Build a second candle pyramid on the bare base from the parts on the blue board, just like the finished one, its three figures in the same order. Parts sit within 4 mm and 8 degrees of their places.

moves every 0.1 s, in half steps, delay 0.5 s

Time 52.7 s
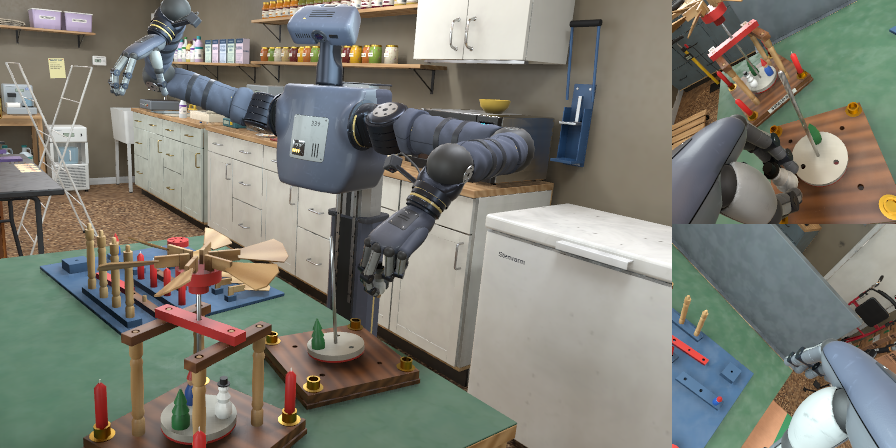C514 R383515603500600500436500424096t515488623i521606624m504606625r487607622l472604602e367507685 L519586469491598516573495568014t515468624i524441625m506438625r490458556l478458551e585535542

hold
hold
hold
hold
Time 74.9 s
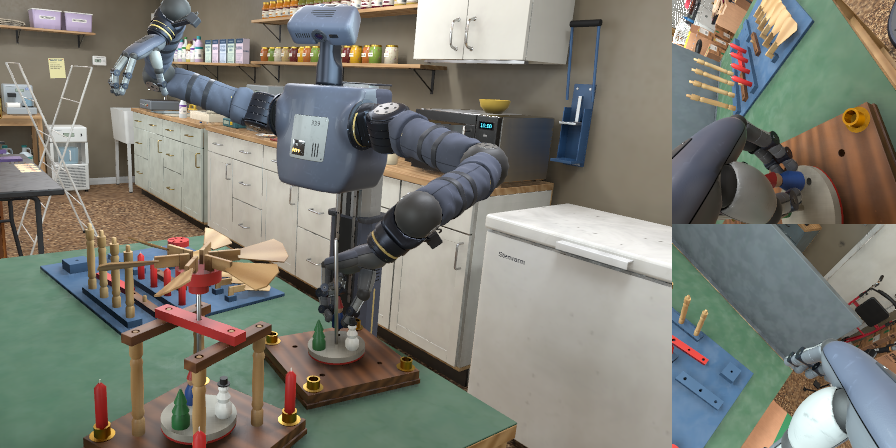C514 R383515603500600500436500424096t515488623i521606624m504606625r487607622l472604602e367507685 L507598475480595475577500437014t515468624i524439625m506439625r490457556l478458551e573540534

L500508500
L500510500
L500510500
L502510500
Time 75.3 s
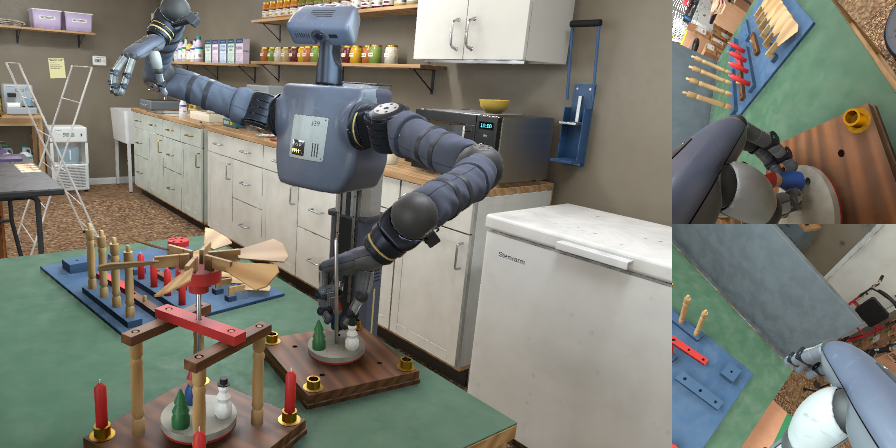C514 R383515603500600500436500424096t515488623i521606624m504606625r487607622l472604602e367507685 L507599475482596478577500437014t515468624i524439625m506439625r490457556l478458551e572541534

L500506500
L500502500
L500502500
hold
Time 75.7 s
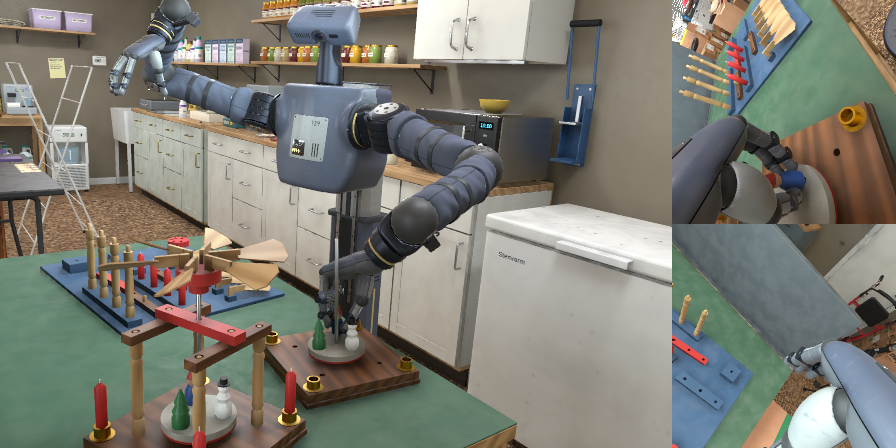C514 R383515603500600500436500424096t515488623i521606624m504606625r487607622l472604602e367507685 L507601475482596478577500437014t515468624i524439625m506439625r490457556l478458551e572542533

hold
Lt501496499i499503499m500502499
Lt500501500i500501500m500501500
Lt500502500i500498500m500498500
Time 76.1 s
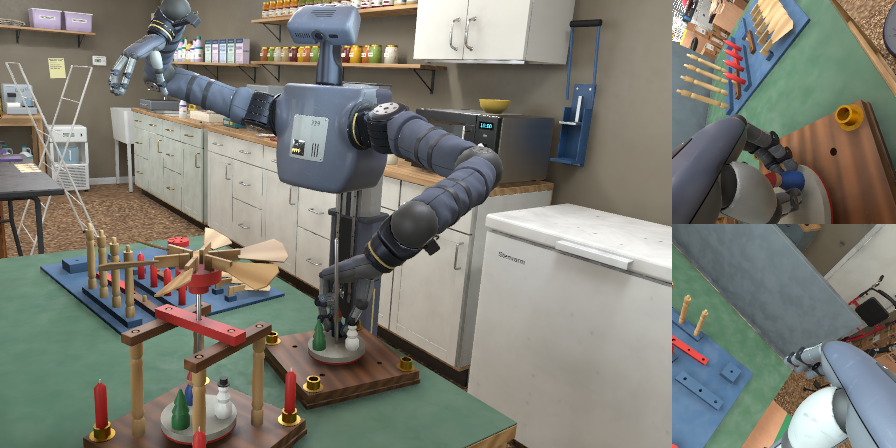C514 R383515603500600500436500424096t515488623i521606624m504606625r487607622l472604602e367507685 L507602476482596478577500437014t515468624i524439625m506439625r490457556l478458551e572542534

Lt500503500i500497500m500497500
Lt500503500i500496500m500495500
Lt500506500i500492500m500492500r500501502l500501501
Li500494500r500502504l500501504
Lr500501503l500501503
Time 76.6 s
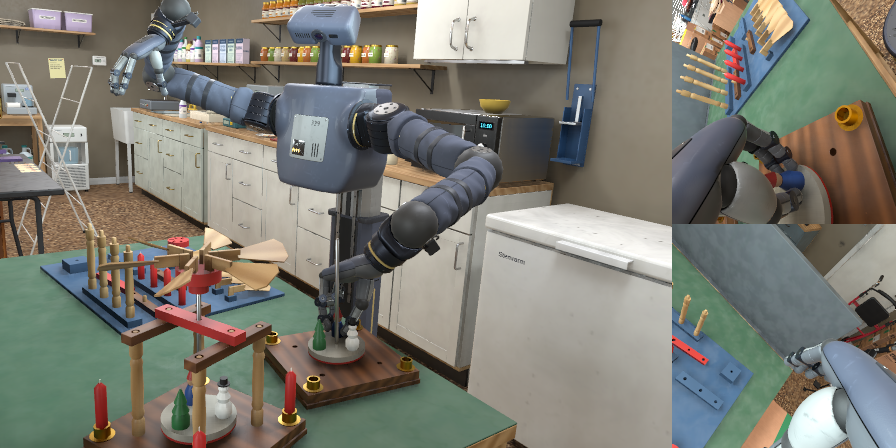C514 R383515603500600500436500424096t515488623i521606624m504606625r487607622l472604602e367507685 L507602476482596478577500437016t515469624i524438626m506439625r490457556l478458551e572542534

Lr500501506l501501505
Ll500500503
L502490502r500501505l500500503
L505474507r500500502l500500502
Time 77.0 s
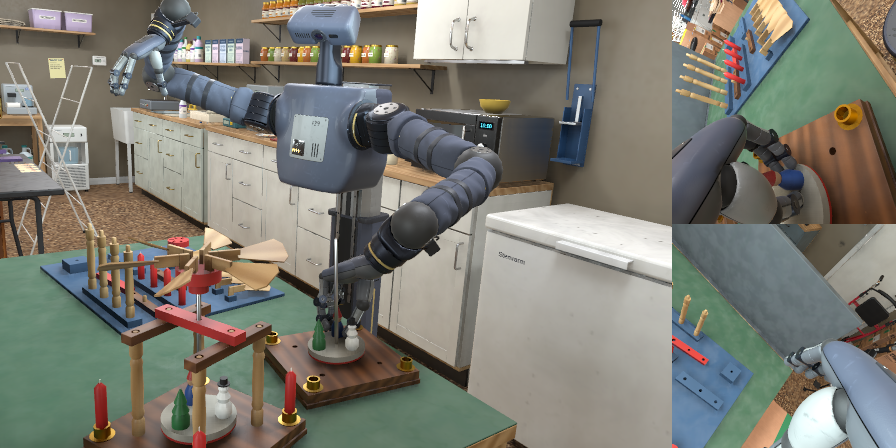C514 R383515603500600500436500424096t515488623i521606624m504606625r487607622l472604602e367507685 L507603475482596478577500437027t515474624i524432626m506432625r490458557l478459552e572542534

L508458510r500500502
L512446513
L505438517
L491434523502500498500l501501501
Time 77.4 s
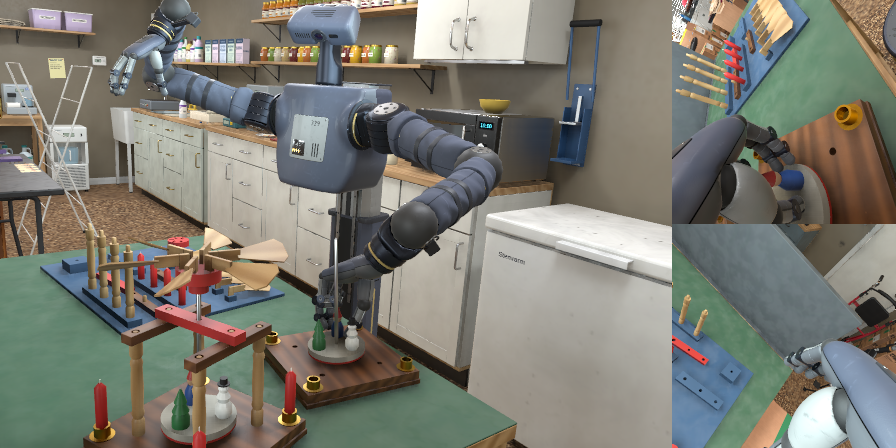C514 R383515603500600500436500424096t515488623i521606624m504606625r487607622l472604602e367507685 L507603475482596478577500437031t515476624i524429626m506430625r490459563l478460557e572542534

L467432532505500497500i500501500
L438434544505500495500
L412442549508500493500t500499500m500501500
L400456550509498494500e453494472
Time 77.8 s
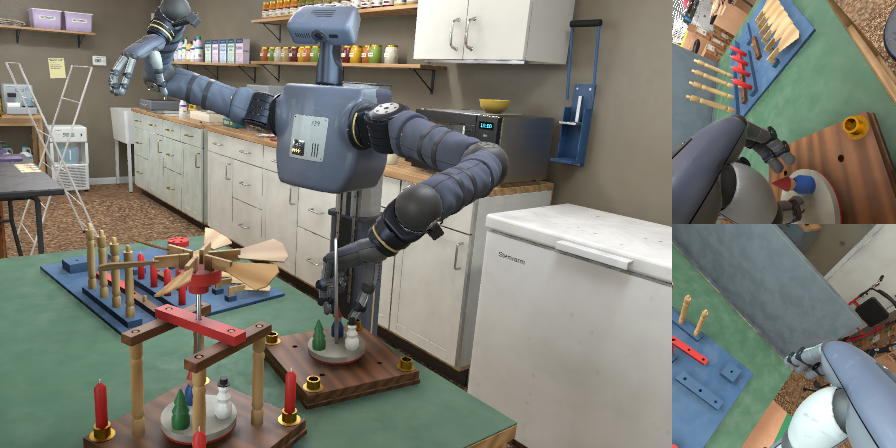C514 R383515603500600500436500424096t515488623i521606624m504606625r487607622l472604602e367507685 L509593478482596477577500437032t515476624i524429626m506430625r490460566l478460559e577538536

L392472547509498494500e443494470
L389484544509500494500e427502466
L387492544509500494500e421506469
L385498543509498494500e414502472
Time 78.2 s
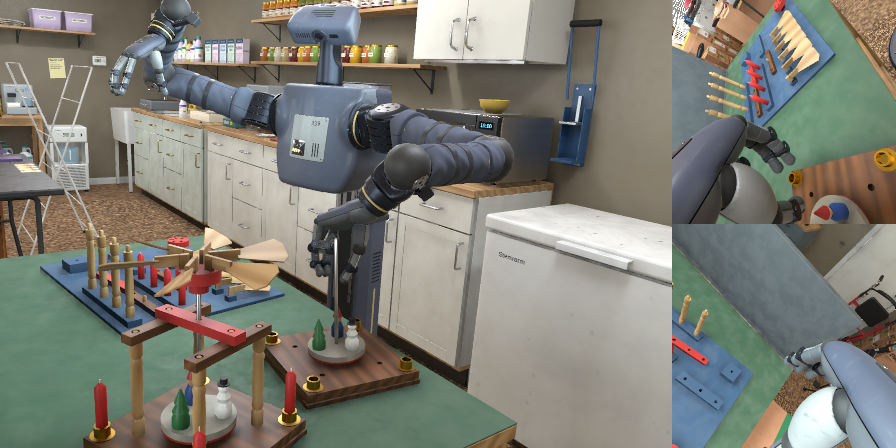C514 R383515603500600500436500424096t515488623i521606624m504606625r487607622l472604602e367507685 L499578486484597480577500437031t515476624i524430625m506430625r490460566l479461559e574536534

L385504541509498494500e409504477
L387514542509500494500e402506481
L389526540509500494500
L392540537508498493500
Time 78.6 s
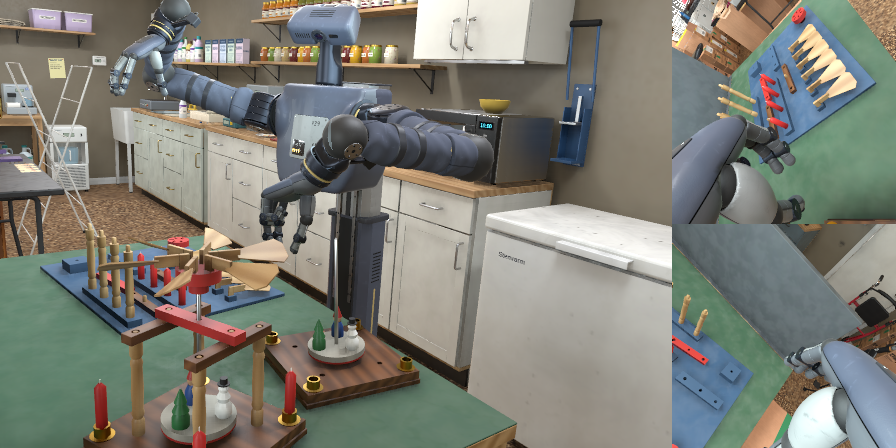C514 R383515603500600500436500424096t515488623i521606624m504606625r487607622l472604602e367507685 L475572497490599487578500437030t515475624i524430625m506431625r490460566l479461559e559536527

L408556532505498495500
L427566526505500497500
L454564517
L482552508500500500500e483516505
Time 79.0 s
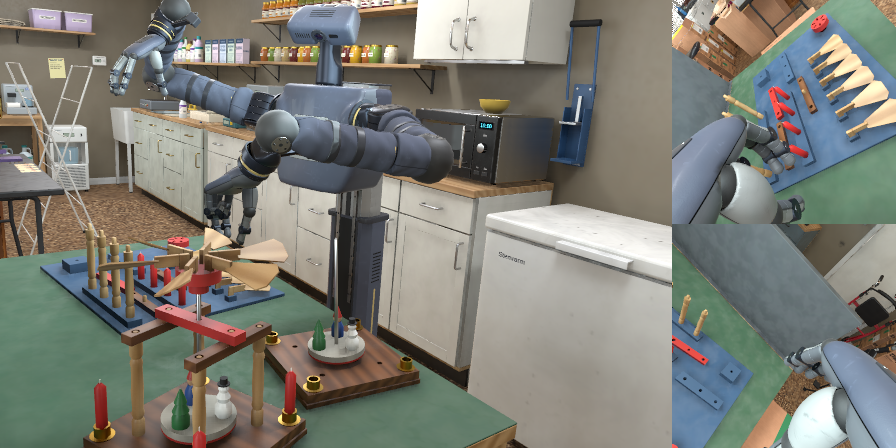C514 R383515603500600500436500424096t515488623i521606624m504606625r487607622l472604602e367507685 L450575507496600495578500438030t515475624i524430625m506431625r490460566l479461559e537537523

L498532502
L502512498
hold
hold
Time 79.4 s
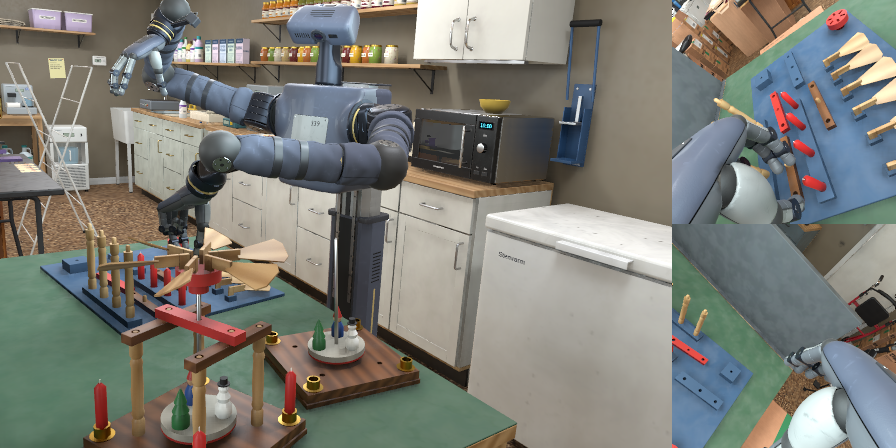C514 R383515603500600500436500424096t515488623i521606624m504606625r487607622l472604602e367507685 L431587513500600500579500438030t515475624i524430625m506431625r490460566l479461559e520543525

hold
L500518500
L500536500
L500542500
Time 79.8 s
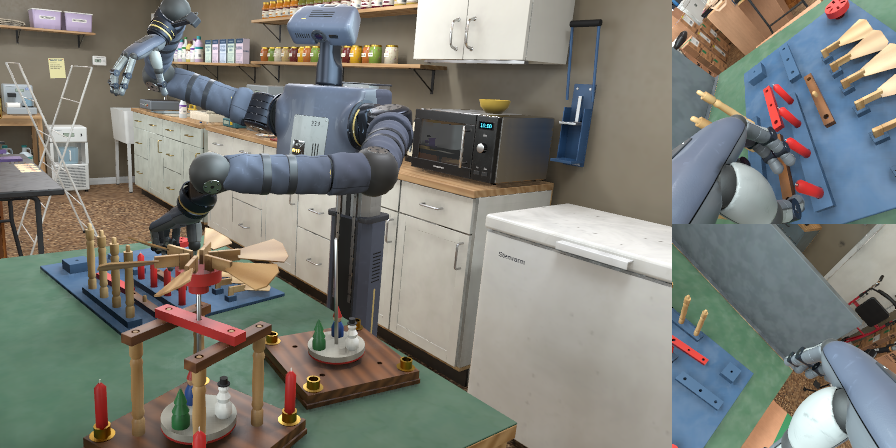C514 R383515603500600500436500424096t515488623i521606624m504606625r487607622l472604602e367507685 L430593514500600500579500439030t515475624i524430625m506431625r490460566l479461559e520544525

L500536500t500496500i500505500m500504500
L500520500t500495500m500505500
Li500506500m500505500
L500500500t500496500i500506500m500505500
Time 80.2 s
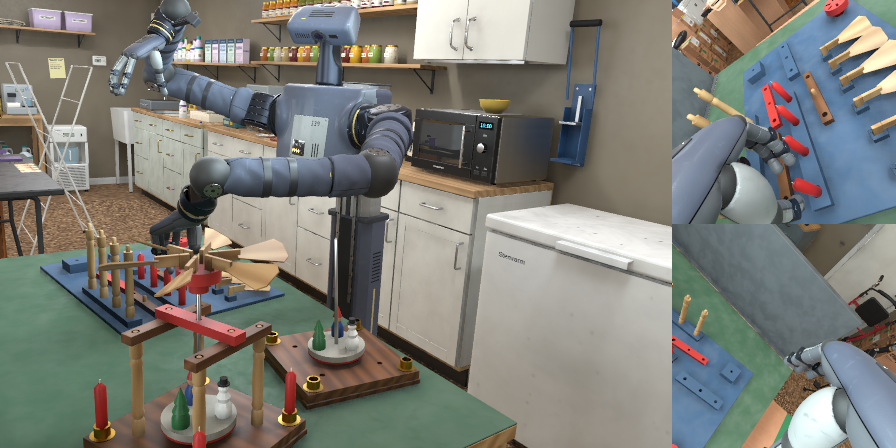C514 R383515603500600500436500424096t515488623i521606624m504606625r487607622l472604602e367507685 L430597514500600500579500438030t515475624i524430625m506431625r490460566l479461559e520546525

Lt500496500i500506500m500505500
Lt500496500i500506500m500505500
Lt500496500i500506500m500505500
Lt500496500i500506500m500505500
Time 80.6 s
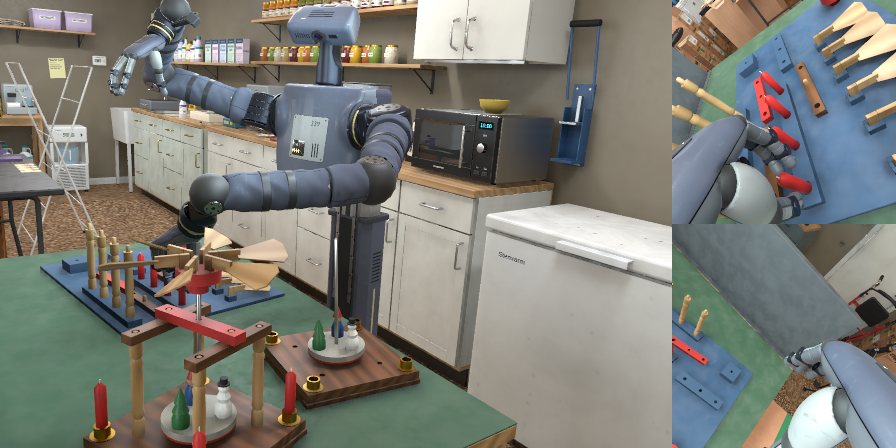C514 R383515603500600500436500424096t515488623i521606624m504606625r487607622l472604602e367507685 L430602514500600500579500438021t515471624i524435626m506435625r490460566l479461559e519548526

Lt500496500i500506500m500505500
Lt500501500i500501500m500505500
Lt500496499i499503499m500501499
Lt501491497i499504498m500502498r500500498l500500499
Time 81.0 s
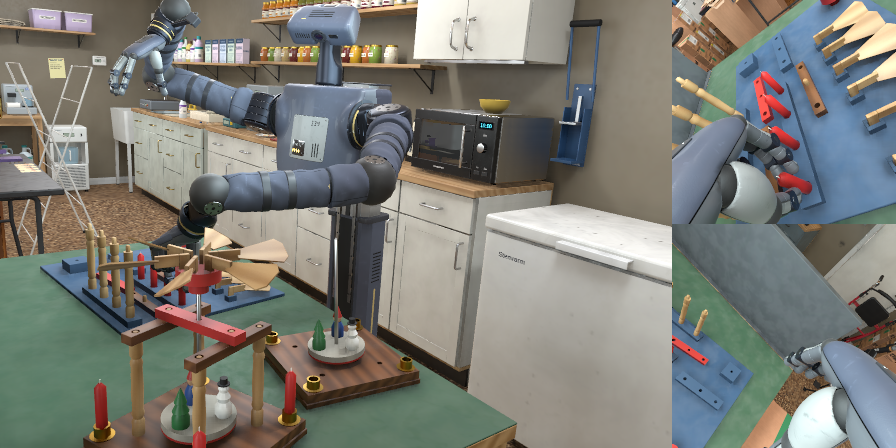C514 R383515603500600500436500424096t515488623i521606624m504606625r487607622l472604602e367507685 L430602514500600500579500438010t515467624i524442626m506441626r490460566l479461559e519548526

L500498500t501490497r500500497l501500497
L500488500i499505498m500503498
L502474500m500504498r500500497
L505454497500498500500r500500497l500500497
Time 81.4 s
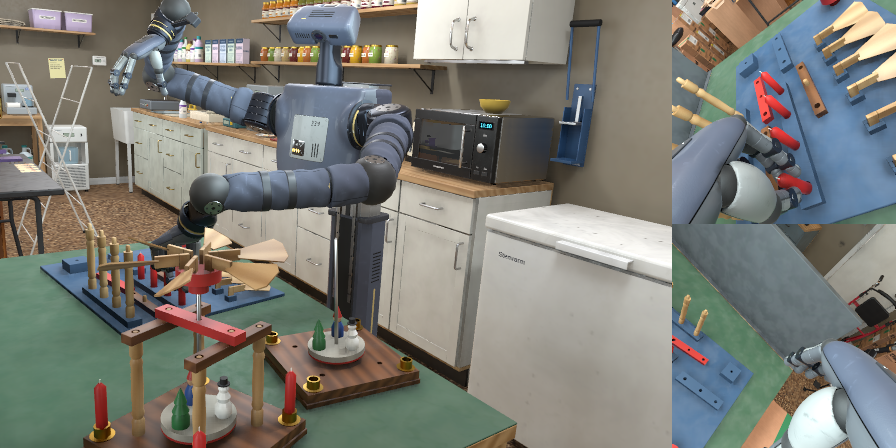C514 R383515603500600500436500424096t515488623i521606624m504606625r487607622l472604602e367507685 L430602514500600500579500438007t515468625i524445626m506445626r490460566l479461559e519548526

L510438490502494500500t501492498
L529426469502482500500r500500497e535462489
L550424447500470500500r500499497l501499498e557460490
L568432430500460502500e575468493
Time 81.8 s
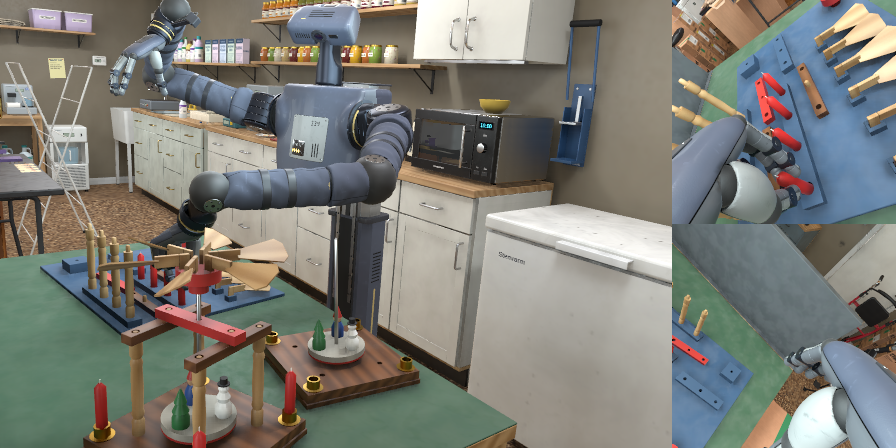C514 R383515603500600500436500424096t515488623i521606624m504606625r487607622l472604602e367507685 L430599514500600500579500439005t515465624i524446626m506444625r490460563l479461557e520547526

L578446420500452502500e577472496
L584462413500450500500r500499498l500499499e575474501
L584472411500448500500
L584482409500446500500
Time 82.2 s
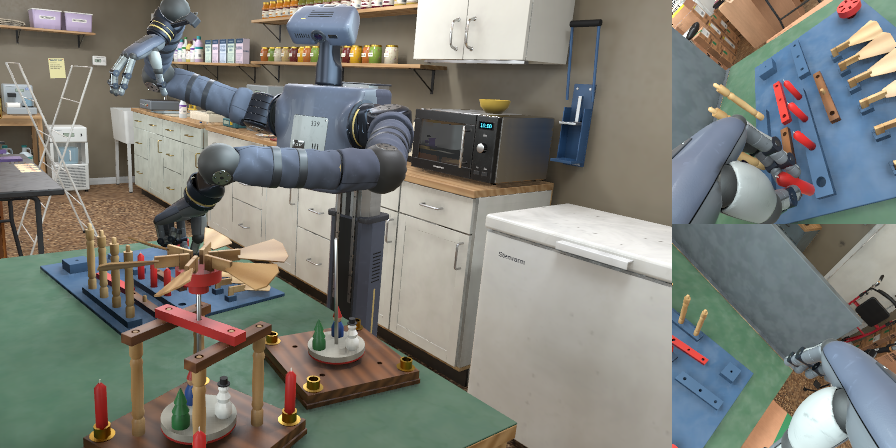C514 R383515603500600500436500424096t515488623i521606624m504606625r487607622l472604602e367507685 L436584507500600500586500450005t515465624i524446626m506444625r490460560l479461554e528540523

L586486410500446502500
L587490408500446502500
L587492408498446500500
L586500410498448500500t501491497m500505498r499499499l500499500e533486509
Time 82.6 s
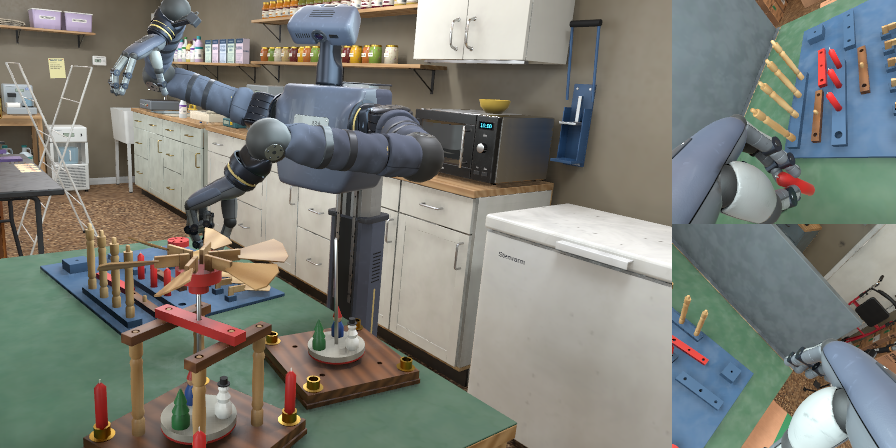C514 R383515603500600500436500423096t515488623i521606624m504606625r487607622l472604602e367507685 L454575488499600499599501486005t515465624i524446626m506444625r490458557l479459552e544535524

L586510410498448500500t501490497i498506498l500499499
L584526411498448500500t502489497
L579544416498450500500r500499499
L563560432498460500500
